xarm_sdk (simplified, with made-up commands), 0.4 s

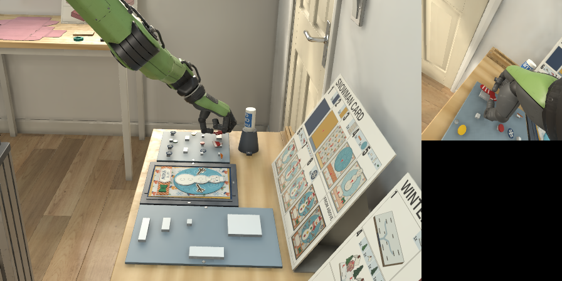R 292 -602 16, -1 -6 -100, -9 -99 6, 12, tips 17 27 106, 17 66 108, 7 43 69, -10 40 61. Base. Camera -994 -477 645, 89 -7 -45, -7 -100 2
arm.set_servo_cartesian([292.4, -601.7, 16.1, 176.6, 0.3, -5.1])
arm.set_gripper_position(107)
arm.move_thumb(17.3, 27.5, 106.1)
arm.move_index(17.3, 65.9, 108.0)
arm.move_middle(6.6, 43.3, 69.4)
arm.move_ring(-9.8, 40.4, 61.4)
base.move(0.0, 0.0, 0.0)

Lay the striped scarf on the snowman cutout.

arm.set_servo_cartesian([292.7, -601.7, 23.0, 176.0, 0.3, -5.3])
arm.set_gripper_position(0)
arm.move_thumb(17.1, 29.7, 105.1)
arm.move_index(18.0, 61.9, 106.5)
arm.move_middle(6.6, 43.3, 66.4)
arm.move_ring(-9.8, 41.4, 58.4)
base.move(-0.1, 0.0, 0.0)
